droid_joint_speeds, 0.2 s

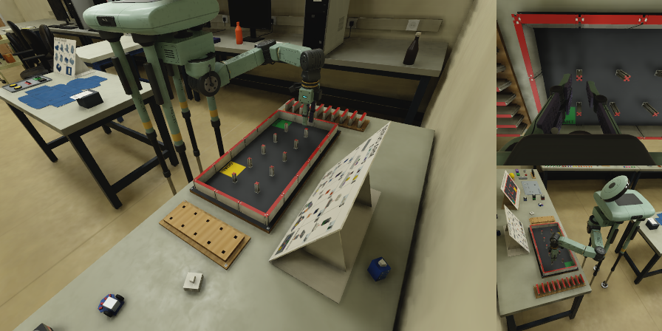R joints -75 97 80 112 80 96 143, 654 147 860, 0 0 -100, 0 -100 0, 25. Torso joints 594. Base. Camera 1001 -729 1382, -48 60 -64, 82 57 -7

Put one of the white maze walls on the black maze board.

[0.00, 0.07, -0.09, -0.04, -0.09, 0.07, 0.01, 0.79, 0.000, 0.000, 0.000, 0.00]
